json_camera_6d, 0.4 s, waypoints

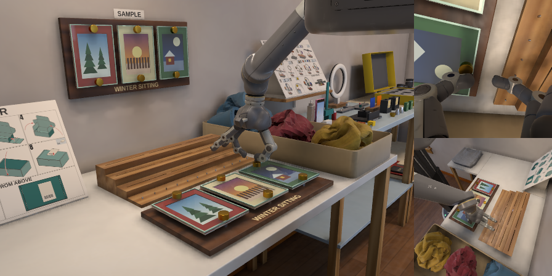R 139 64 1121, -3 95 30, -79 -21 58, 29, tips 0 -27 157, 30 125 157, 0 25 160, -30 125 157. Camera 401, -3 -97 -25
{"arm": {"position": [0.139, 0.064, 1.121], "rotation": [-0.614, 0.216, -0.759, -0.788, -0.209, 0.579], "gripper": 0.029, "thumb": [0.000, -0.027, 0.157], "index": [0.030, 0.125, 0.157], "middle": [0.000, 0.025, 0.160], "ring": [-0.030, 0.125, 0.157]}}

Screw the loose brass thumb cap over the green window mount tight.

{"arm": {"position": [0.129, 0.071, 1.101], "rotation": [-0.613, 0.217, -0.760, -0.789, -0.216, 0.575], "gripper": 0.033, "thumb": [0.000, -0.031, 0.160], "index": [0.030, 0.125, 0.157], "middle": [0.000, 0.026, 0.160], "ring": [-0.030, 0.124, 0.157]}}
